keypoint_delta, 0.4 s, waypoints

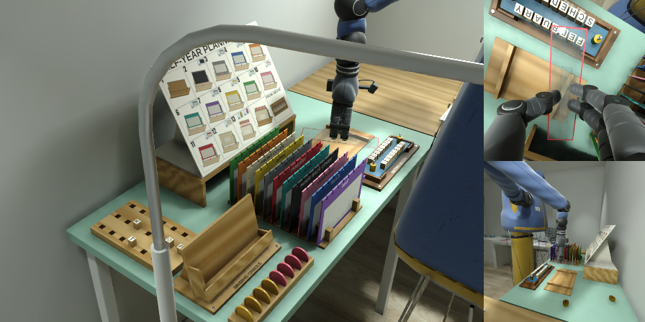R 279 752 1277, 0 100 -1, -26 -1 -97, 10, tips 0 -17 176, 15 16 177, -15 16 178. Base. Camera 856, 0 56 83, 100 0 0

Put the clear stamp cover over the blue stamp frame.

R489494483487500491511500510t500520491i500485494m500484493 B500500500
